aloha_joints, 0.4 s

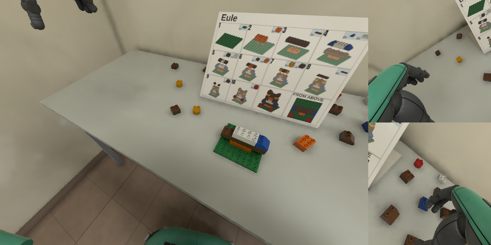R joints 98 100 -76 118 69 -64 42, 500 -465 92, 1 -1 -100, 94 -34 1, 57, tips 15 10 124, 24 83 125, 7 82 125, -10 40 66, -22 39 59. L joints 122 70 -58 106 91 -99 27, 498 298 333, 0 -1 -100, -99 17 0, 96, tips 15 12 123, 21 -106 124, 4 -106 125, -13 -107 122, -28 -104 102. Torso joints 116. Base. Head 11 33. Camera 218 16 379, 62 16 -76, 18 -98 -6
[2.133, 1.220, -1.006, 1.856, 1.588, -1.734, 0.477, 1.00, 0.015, 0.012, 0.123, 0.021, -0.106, 0.124, 0.004, -0.106, 0.125, -0.013, -0.107, 0.122, -0.028, -0.104, 0.102, 1.712, 1.749, -1.323, 2.053, 1.210, -1.122, 0.738, 0.60, 0.015, 0.010, 0.124, 0.024, 0.083, 0.125, 0.007, 0.082, 0.125, -0.010, 0.040, 0.066, -0.022, 0.039, 0.059, 0.116, 0.000, 0.000, 0.000, 0.190, 0.567]

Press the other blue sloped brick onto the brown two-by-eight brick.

[2.133, 1.222, -1.006, 1.855, 1.589, -1.733, 0.475, 1.00, 0.015, 0.012, 0.123, 0.021, -0.106, 0.124, 0.004, -0.106, 0.125, -0.013, -0.107, 0.122, -0.028, -0.104, 0.102, 1.713, 1.749, -1.322, 2.055, 1.209, -1.124, 0.740, 0.59, 0.015, 0.011, 0.124, 0.024, 0.082, 0.125, 0.007, 0.082, 0.125, -0.010, 0.041, 0.065, -0.021, 0.039, 0.059, 0.116, -0.011, -0.081, 0.101, 0.190, 0.567]
